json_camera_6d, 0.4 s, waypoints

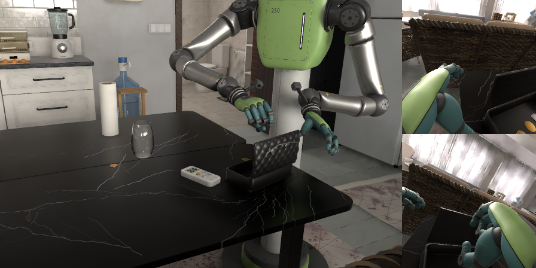R 203 -12 1085, 38 91 -15, 23 -26 -94, 19, tips 16 23 106, 17 70 107, 6 43 74, -10 40 66, -22 39 59. L 326 40 1107, -53 81 -25, -59 -14 80, 96, tips 15 32 111, 21 -125 111, 4 -126 112, -12 -126 109, -30 -122 87. Camera 1223, 2 -95 -31
{"right": {"position": [0.203, -0.012, 1.085], "rotation": [0.896, -0.318, 0.310, 0.234, -0.255, -0.938], "gripper": 0.019, "thumb": [0.016, 0.023, 0.106], "index": [0.017, 0.070, 0.107], "middle": [0.006, 0.043, 0.074], "ring": [-0.010, 0.040, 0.066], "little": [-0.022, 0.039, 0.059]}, "left": {"position": [0.326, 0.040, 1.107], "rotation": [-0.613, -0.569, -0.548, -0.586, -0.137, 0.798], "gripper": 0.096, "thumb": [0.015, 0.032, 0.111], "index": [0.021, -0.125, 0.111], "middle": [0.004, -0.126, 0.112], "ring": [-0.012, -0.126, 0.109], "little": [-0.030, -0.122, 0.087]}}

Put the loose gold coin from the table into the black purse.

{"right": {"position": [0.189, -0.002, 1.124], "rotation": [0.977, -0.165, 0.135, 0.127, -0.056, -0.990], "gripper": 0.021, "thumb": [0.016, 0.022, 0.107], "index": [0.016, 0.071, 0.108], "middle": [0.006, 0.043, 0.075], "ring": [-0.010, 0.040, 0.066], "little": [-0.021, 0.039, 0.060]}, "left": {"position": [0.369, 0.038, 1.077], "rotation": [-0.613, -0.570, -0.547, -0.585, -0.137, 0.799], "gripper": 0.096, "thumb": [0.015, 0.032, 0.111], "index": [0.021, -0.125, 0.111], "middle": [0.004, -0.126, 0.113], "ring": [-0.012, -0.126, 0.109], "little": [-0.030, -0.122, 0.087]}}
